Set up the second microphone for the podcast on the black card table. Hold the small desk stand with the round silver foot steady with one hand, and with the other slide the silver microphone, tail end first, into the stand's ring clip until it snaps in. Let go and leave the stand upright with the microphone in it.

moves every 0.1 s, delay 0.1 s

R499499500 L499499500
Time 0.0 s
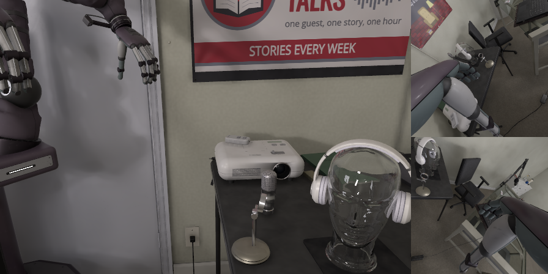C519 R413521389500600500576500435114t515476637i521609641m504609641r487610636l472611618e298460395 L443534490500600500424500565114t515524637i521391641m504391640r487390636l472389618e338463530

R499501500 L499500500
R499504500e500505500 L499504500e500505500
R499509500e500510500 L499509500e500510500
R499515500e499516500 L498515500e499516500
R499520500e499521500 L499520500e499521500
R498525500e500525500 L499525500e500525500
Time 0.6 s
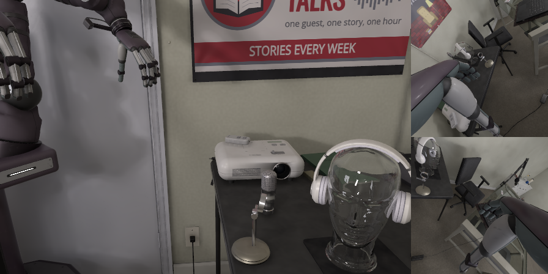C519 R413524389500600500576500435114t515476637i521609641m504609641r487610636l472611618e298463395 L443537490500600500424500565114t515524637i521391641m504391640r487390636l472389618e338465530

R498530500e500527500 L499530500e501527500
R499532500e500527500 L499532500e501527500
R499530500e500527500 L499530500e500527500
R499527500e500527500 L499527500e500527500
R499526500e500527500 L499526500e500527500
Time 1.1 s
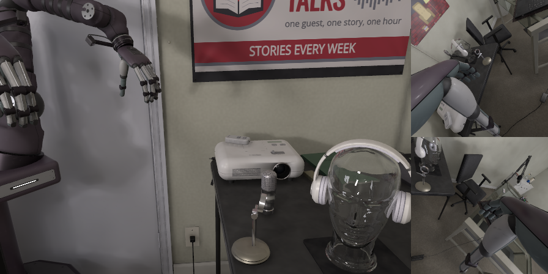C519 R413536389500600500576500435114t515476637i521609641m504609641r487610636l472611618e298473395 L443549490500600500424500565114t515524637i521391641m504391640r487390636l472389618e338476530

R499526500e500527500 L499526500e500527500
R499526500e500527500 L499525500e499527500
R499526500e500527500 L499526500e500527500
R499526500e500527500 L499525500e499527500
R499526500e500527500 L499527500e500527500
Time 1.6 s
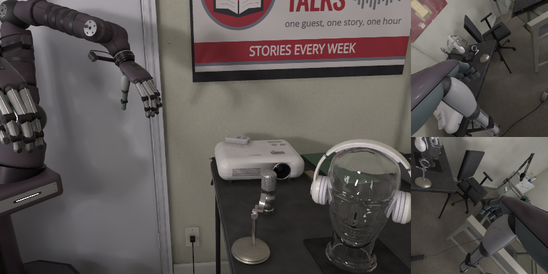C519 R413548389500600500576500435114t515476637i521609641m504609641r487610636l472611618e298485395 L443560490500600500424500565114t515524637i521391641m504391640r487390636l472389618e338487530

R499526500e500527500 L499526500e500527500
R499527500e500527500 L499527500e500527500
R499526500e499527500 L499525500e499527500
R499526500e499527500 L499526500e500527500
R499526500e499527500 L499526500e500527500
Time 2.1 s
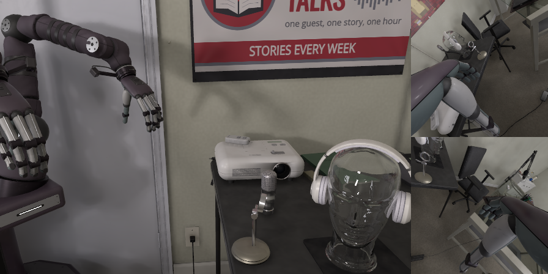C519 R413559389500600500576500435114t515476637i521609641m504609641r487610636l472611618e298496395 L443572490500600500424500565114t515524637i521391641m504391640r487390636l472389618e338498530

R499526500e499527500 L499527499e500527500
R499526500e500527500 L499526499e500527500
R499526500e500527500 L499525500e499527500
R499526500e500527500 L499525500e499527500
R499526500e499527500 L499525500e499527500
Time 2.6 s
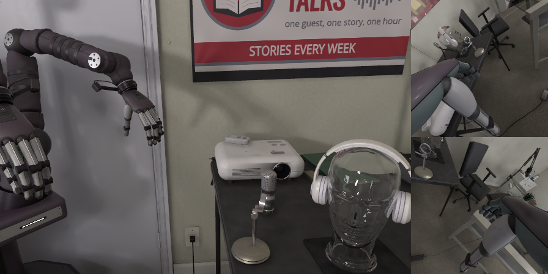C519 R413571389500600500576500435114t515476637i521609641m504609641r487610636l472611618e298509395 L443584490500600500424500565114t515524637i521391641m504391640r487390636l472389618e338512530

R499526500e499527500 L499526500e499527500
R499526500e499527500 L499526500e500527500
R499525500e499527500 L499525500e499527500
R499522500e499527500 L499522500e499527501
R499517500e499524500 L499517500e498525501
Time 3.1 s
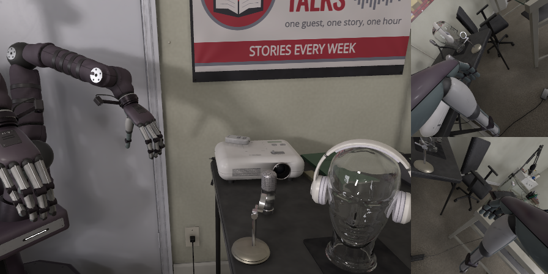C519 R413581389500600500576500435114t515476637i521609641m504609641r487610636l472611618e298518395 L443594490500600500424500565114t515524637i521391641m504391640r487390636l472389618e338521530

R499511500e499517500 L499512500e499518501
R499506499
hold
hold
hold
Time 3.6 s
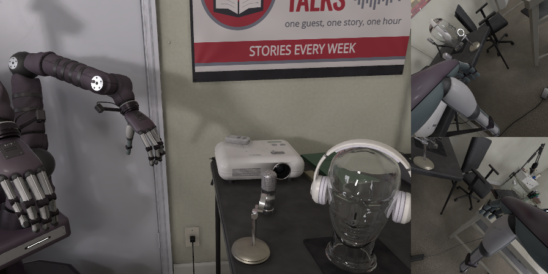C519 R413586389500600500576500435114t515476637i521609641m504609641r487610636l472611618e298525395 L443599490500600500424500565114t515524637i521391641m504391640r487390636l472389618e338528530

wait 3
Lr500503500
Li501500500m501500500r500523498l499513506
Li502500500m502500500r502563479l500550505
Li502500500r503571450l503577478
Li502500500r503550443l506563443
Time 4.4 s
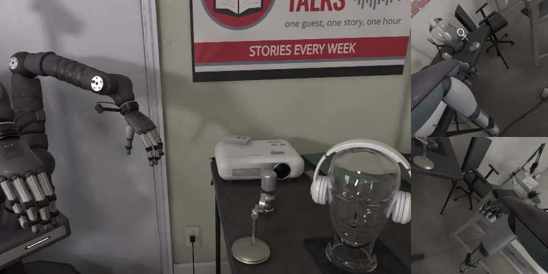C519 R413586389500600500576500435114t515476637i521609641m504609641r487610636l472611618e298525395 L443599490500600500424500565114t515525637i522391641m505391641r488419633l471408625e338528530

Lr502517461l505528442
Ll502500469
Lr501500493l501498491
R500500501t500506502i500493500m500493500r500493500l501495503 L500499499499500500500t500494502i500507500m500507500r500499494l501499497
R505501504503498498500t500511502i500488500m500488500r500488500l501490502 L503499498496499501500t500489502i500512500m500512500
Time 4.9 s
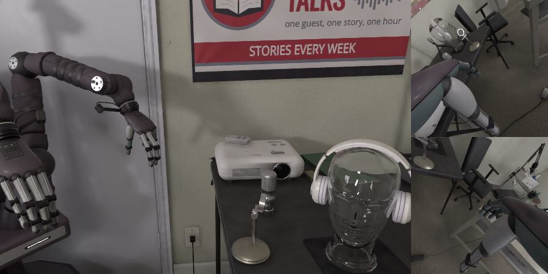C519 R413586389500600500576500435114t515476637i521609641m504609641r487610636l472611618e298525395 L443599490500600500424500565114t515525637i524391641m506391640r491469575l477468565e338528530

R513502507507496497500i500488500m500488500r500488500l500490502 L508499495493497502500i500512500m500512500
R522504511512493495500t500513500i500488500m500488500r500488500l500488500 L514499493488495504500t500494500i500505500m500505500
R529506515515491493500t500512500i500488500m500488500r500488500l500489500 L518499490484494505500t500495500i500505500m500505500
R534507517517490492500t500512500i500488500m500488500r500488500l500489500 L521500488480493506500t500495501i500502500m500503500l500500499
R536507519519489491500t500512500i500488500m500488500r500488500l500489500 L523500487479492506500t500487502i499507500m500507500r500500497l500500497
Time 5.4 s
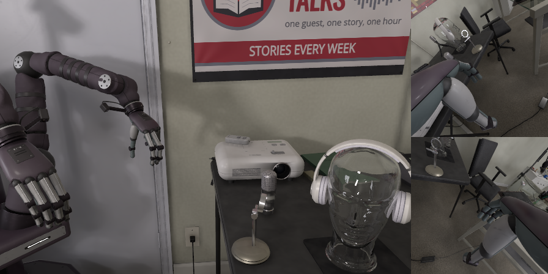C519 R419588393504599511580504441083t515493640i521591641m504591641r488592636l473594621e301526393 L447599487497599488421505561093t515512639i524404641m506403640r491468570l478468563e343527531

R538508518519489490500t500512500i500488500m500488500r500488500l500489500 L524500487478491506500t500494501i500502500m500502500r500500499l500500499
R539507518520490489500t500503500i500499500m500500499r500494500l500494500 L525499488478490506500t500488501i500506500m500505500r500500497l500500498
R540506517520491488500t500506500i500498499m500499499r500496500l500496500 L526499489479490506500t500507499i500498500m500498500r500500502l500500502
R540505516520493487500t500499500i500496500m500495500r500497500l500496500 L528499489479489505500
R541505515520494486500t500501500i500495500m500496501 L529498490480487504500
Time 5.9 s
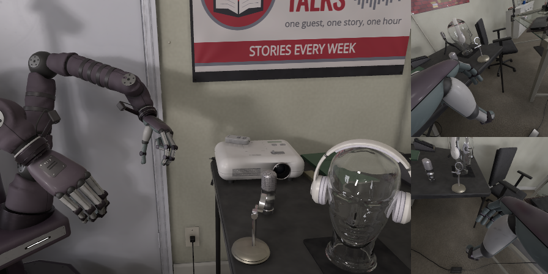C519 R437591404513590542590507456058t515507640i521579640m504580640r488577636l473580621e314532386 L458599480492589455413515546079t515504641i524409641m506409641r491468569l478468562e357528533

R541504515519496485500t500501500i500496501m500496501 L530497491481486504500t500503499
R541504513519498485500t500504500i500498500m500498500r500499500 L531496492482485504500
R541503512519499484500t500508499i500495499m500497499 L533497493482484504500
R541503509519501484500t500502500i500499500m500498500 L534496494482484503500
R541504508518504484500t500506499i500496499m500497499 L535497495483483503500
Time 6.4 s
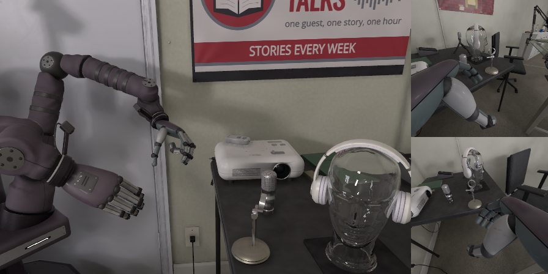C519 R456592411527571565593500462045t515512639i521571640m504574640r488574636l473577621e325542377 L472597475499573431404520522087t515510640i523407641m506407640r491468570l478468563e367528530

R542504505518506484500t500498500i500502500m500500501 L536496497484482503500
R541505504517508484500i500502500m500501500 L537496498485481503500
R541506500517511485500 L537497498486481503500
R540507499516513486500 L538497500486480503500
R539508496515515487500 L538497501487479503500
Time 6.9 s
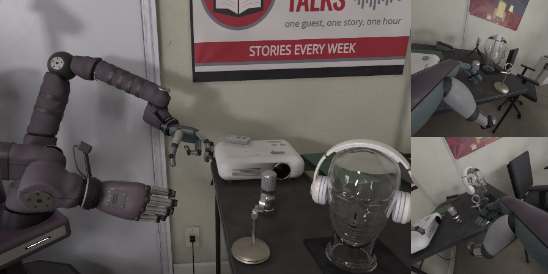C519 R473593414544547576588492454047t515511639i521573640m504574640r488574636l473577621e335550375 L487595474514558420402518496087t515510640i523407641m506407640r491468570l478468563e375528524

R537510495514516488500 L539497502488479502500
R536511493513518489500 L540497503489478502500
R534514491512520491500 L540497504489478502500
R532515490511521493500 L540496505489478502500
R531517488510522495500 L540496506490478502500
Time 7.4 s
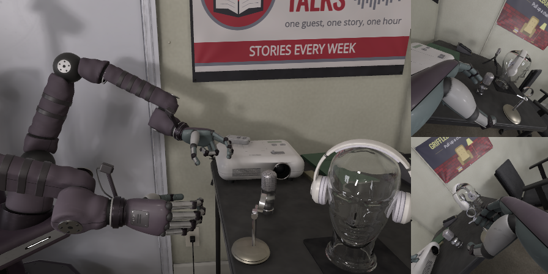C519 R490596412567523571574491433048t515511639i521573640m504574640r488574636l473577621e348556385 L505594475537545419407511464087t515510640i523407641m506407640r491468570l478468563e384528515

R530517488509523496500e534516550 L540497507491477502500
R530519489509522497500e534522551 L540499504491478502500
R534522496507519498500e536533548 L539510496493482501500
R537525502505514499500e536544542 L537519488495487501500
R535525508503508499500 L530524483497492500500
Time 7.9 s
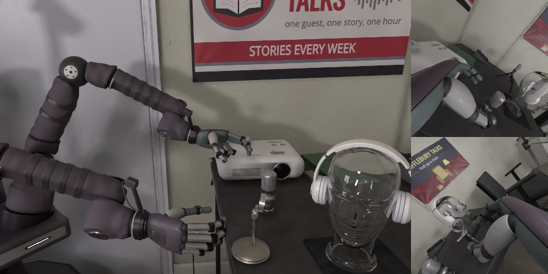C519 R505604406586510549550498413048t515511639i521573640m504574640r488574636l473577621e361563404 L524594478559536428422502437087t515510640i523407641m506407640r491468570l478468563e393531506

R527520510 L521522484
R515512508 L511514489
R506504505500501500500
R501501502
hold
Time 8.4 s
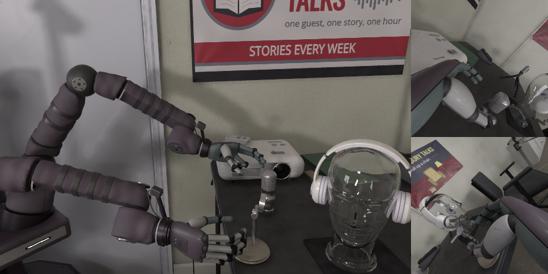C519 R516611409590509543544500410048t515511639i521573640m504574640r488574636l473577621e370577413 L533602473564534431427500432087t515510640i523407641m506407640r491468570l478468563e402536495

hold
hold
hold
R498498499 L498498500
R497497499 L497497500
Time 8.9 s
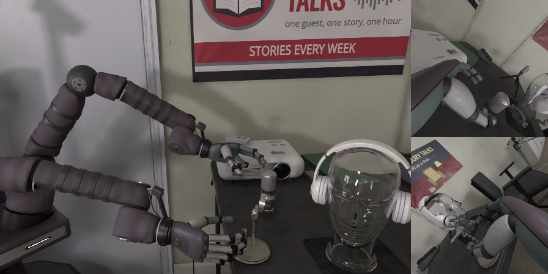C519 R516612409590509543543500410048t515511639i521573640m504574640r488574636l473577621e370578414 L533602473564534431427500432087t515510640i523407641m506407640r491468570l478468563e402536495

hold
hold
hold
hold
hold
Re499503488
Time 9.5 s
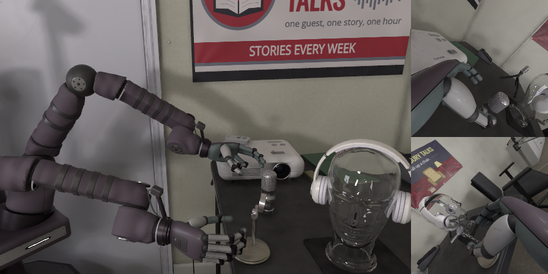C519 R516611409590509543543500410048t515511639i521573640m504574640r488574636l473577621e370577413 L533602473564534431427500432087t515510640i523407641m506407640r491468570l478468563e402536495

Re498505479
Re498507473 L499498499
Re498509474
Re498511474
Re498513475
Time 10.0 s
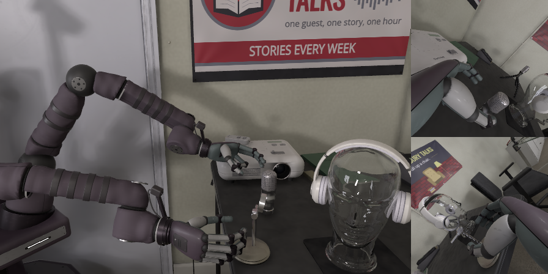C519 R516611409590509543543500410048t515511639i521573640m504574640r488574636l473577621e369578406 L533602473564534431427500432087t515510640i523407641m506407640r491468570l478468563e402536495

Re498515476
Re498516477
Re498518478
Re498520478
Re498522480
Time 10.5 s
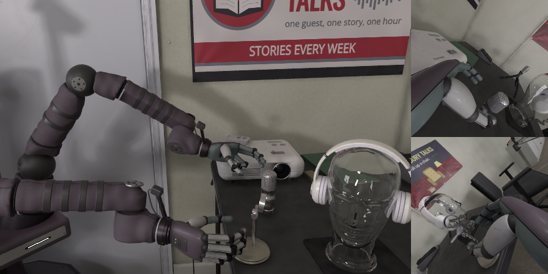C519 R516611409590509543543500410048t515511639i521573640m504574640r488574636l473577621e368584396 L533602473564534431427500432087t515510640i523407641m506407640r491468570l478468563e402536495

Re498524481
Re498525483
Re499526485
Re499527487
Re499528489
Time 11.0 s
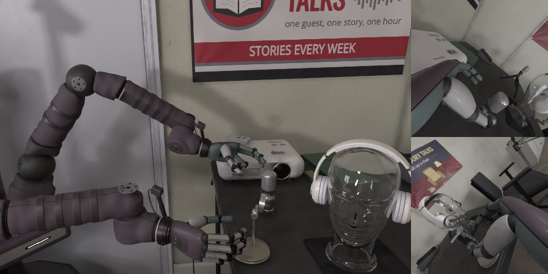C519 R516611409590509543543500410048t515511639i521573640m504574640r488574636l473577621e368593388 L533602473564534431427500432087t515510640i523407641m506407640r491468570l478468563e402536495

Re500529491
Re499530493
R501499500t500504500i500495500m500495500r500495500l500495500e502528499 L500499498t500495500i500505500m500505500
R509500502e507519513 L504502492
R517500504m500495500r500495500l500495500 L509505485t500495500m500505500
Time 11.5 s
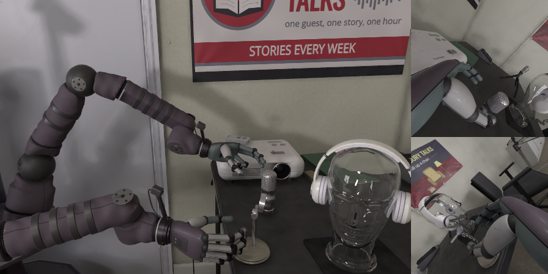C519 R516611409590509543543500410043t515513639i521571640m504571640r488572636l473574621e367604384 L533602472564534431427500432082t515507640i523409641m506409641r491468570l478468563e402536495

R521500508t500504500i500496500m500495500r500495500l500495500 L514507479t500495500i500505500m500505500
R521502508i500496500m500495500r500495500l500495500 L517509477t500495500i500505500m500505500
R520501509t500503500i500496500m500495500r500495500l500495500 L517508478t500495500i500505500m500505500
R516501508t500504500i500496500m500495500r500495500l500495500 L516507480t500496500i500505500m501505500
R509499505i500496500m500495500r500495500l500495500 L514506482t500496500i500505500m501505500
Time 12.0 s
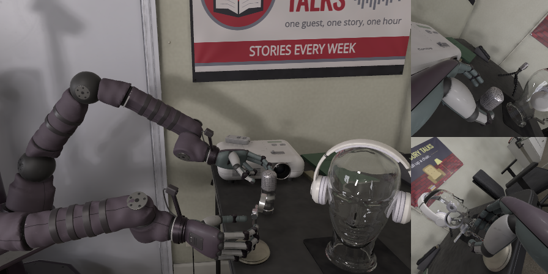C519 R525612412590509543543500410031t515518639i521564640m504564640r488564636l473567621e373605399 L540606464564534431427500432067t515499640i523417641m506417641r491468570l478468563e407541488

R503499502t500504500i500496500m500495500r500495500l500494500 L511506484i500505500m500505500
Rt500504500i500496500m500495500r500495500l500494500 L507504490t500497500i500505500m500505500
Rt500504500i500496500m500495500r500495500l500494500 L503501495t500497500i500505500m500505500
Rt500504500i500496500m500495500r500495500l500494500 Lt500497500i500505500m500505500
Rt499504500i500495500m500495500r500495500l500494500 Lt500497500i500505500m500505500
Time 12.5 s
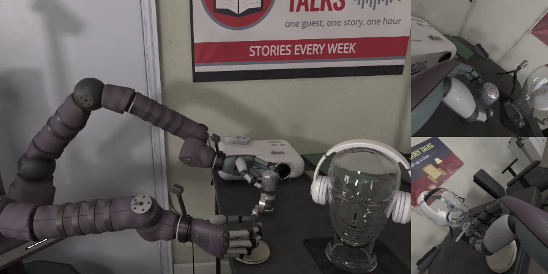C519 R527612413590509543543500410018t516524639i521558640m504556640r488556636l473557621e375604410 L544608459564534431427500432054t515494640i523425641m507425641r491468570l478468563e411545484

Rt499504500i500495500m500495500r500495500l500494500 Lt500497500i500505500m500505500
Rt500504500i500495500m500499500r500495500l500494500 Lt500496500i500505500m500505500
Rt500504500i500495500m500501499r500495500 Lt499496500i500505500m500505500
Rt500504500i500495500r500499500 Lt499496500i500505500m500505500
Rt500501500i500499500m500499500r500499499 Lt500501500i500505500m500505500
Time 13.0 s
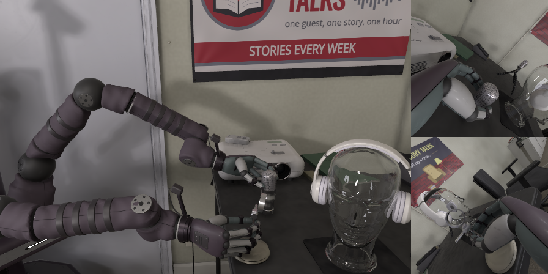C519 R527612413590509543543500410008t515529640i521551641m504553640r487550637l473549621e375604410 L544608459564534431427500432042t515489640i523432641m506433641r491468570l478468563e411545484

Rt501509497i499496497m500496499r500497499 Lt500499500i500501500m500501500
Rt502518494i499491495m500494498r501497498l500501500 Lt501489499i500504498m500504498r500500498l500500498
Rt502523492i499488494m500494497r501496498 Lt501478497i499508497m500507497r500500496l500500497
Rt502521493r501496498 Lt501475495i499511496m499510495l500500497
Rt502521493m500494497r500497499l500499500 Lt501477496r500500496l500500497
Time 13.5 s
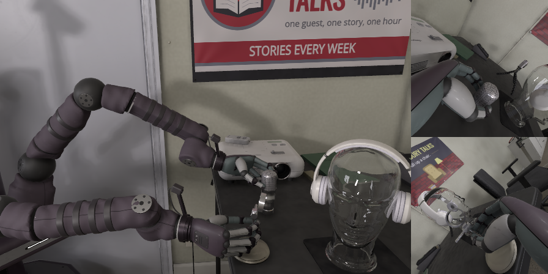C519 R527612413590509543543500410005t515531639i521550640m504551640r488549636l473549621e375604410 L544608459564534431427500432038t515487640i524434640m507434640r491468567l478468561e411545484

Lt501476495i498514496m499513495r500499496l500499497
R497498499 Lm500513496l500499497
Rt502522493 Lr500499497l500499497
R496498499 Lr500499497l500499497
hold
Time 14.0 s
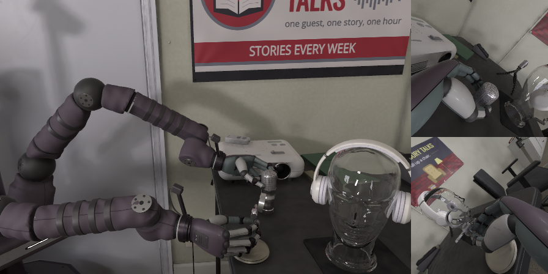C519 R527612413590509543543500410004t515531639i521550640m503551640r487549636l473548621e375604409 L544608460564534431427500432037t515487639i523435640m507435640r491466561l478467555e411545484

R497498500 Lr500499497l500499497
hold
hold
L499487500r500498499l499499499
L498476501500501500500
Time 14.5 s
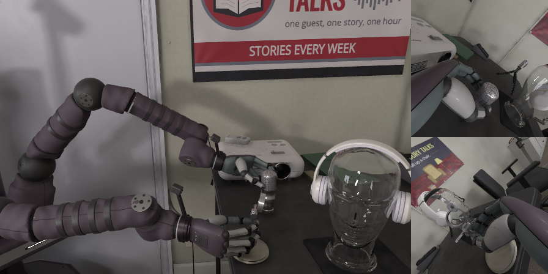C519 R527612413590509543543500410004t515531639i521550640m503551640r487549636l473548621e375604408 L544608459564534431427500432037t515487639i523435640m507435640r491465559l478466553e411545484

L496466502502504497500
L492464504503508493500t504475495i499512496l500499500
L489471505505513490500
L487478506506516488500
L486483506507517487500
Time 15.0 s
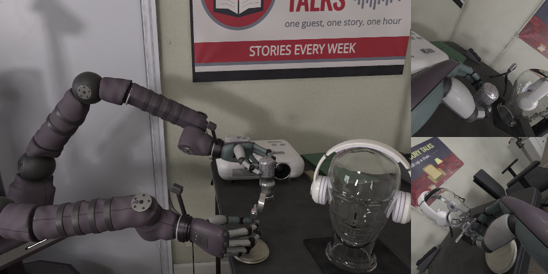C519 R527612413590509543543500410004t515531639i521550640m503551640r487549636l473548621e375604408 L542596460560533427421508439037t515487639i524435640m507435641r491463558l477464552e408541490

L485485504507518486500
L485486503508519485500
L485486502508519485500
L484486499507519486500
L484486497507518486500
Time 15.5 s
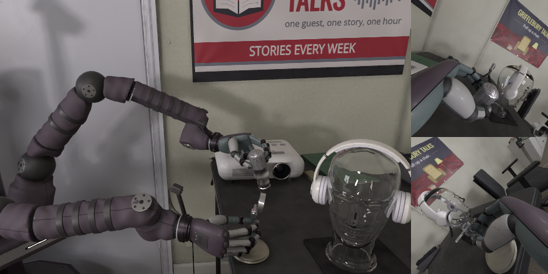C519 R527612413590509543543500410004t515531639i521550640m503551640r487549636l473548621e375604408 L535591461545531417412531464037t515487639i524435640m507435641r491463558l477464552e408541495

L484486494507518486500
L484486492507518486500
L483485488507519486500
L483485485507519486500
L482485482508519486500
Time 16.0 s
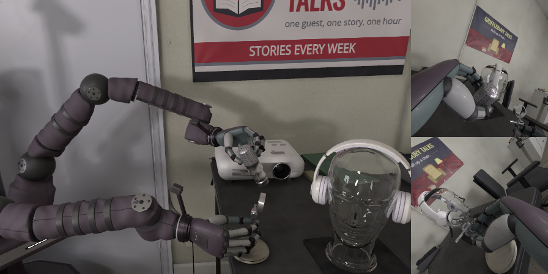C519 R527612413590509543543500410004t515531639i521550640m503551640r487549636l473548621e375604408 L528585457527534410415552494037t515488639i524435640m507435640r491463558l477464552e411544497

L482485479508518485500
L482485477507518485500
L482485474507518486500
L481485470507519486500
Ri498488495m501494498r501496498 L480484467507519486500
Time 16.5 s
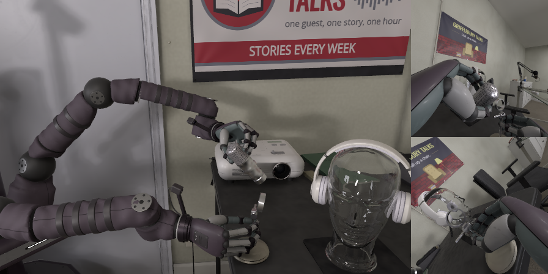C519 R527612413590509543543500410004t515531639i521550640m503551640r487549636l473548621e375604408 L521581448512540409428566519037t516488639i524435640m507436640r491463558l477464552e414546496

L479484465507519486500
L479485463507518486500
L479484461507518485500
L479485460507518485500
L479487459507518486500
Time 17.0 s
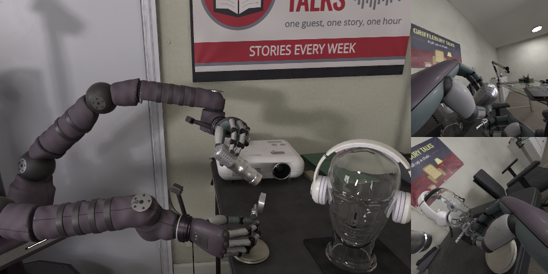C519 R527612413590509543543500410004t515531639i521550640m504551640r487549635l473548621e375604408 L513575433497549413451575544037t516488639i524435640m507436641r491463558l477464552e416549491

L479493461507517486500
Rr501498499 L483506471505512489500
L488520483502507492500
L492528493500504495500e505508491
L495528497500502496500e505508493
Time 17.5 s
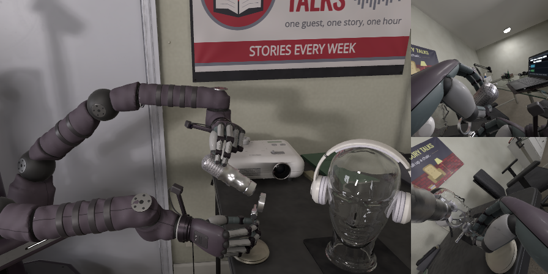C519 R527612413590509543543500410004t515531639i521550640m504551640r488549636l473548621e375604408 L506578420490557418472577557037t516488639i524435640m507436641r491463558l477464552e419553486

L496519499
hold
hold
hold
Lt500475496i498512497
hold
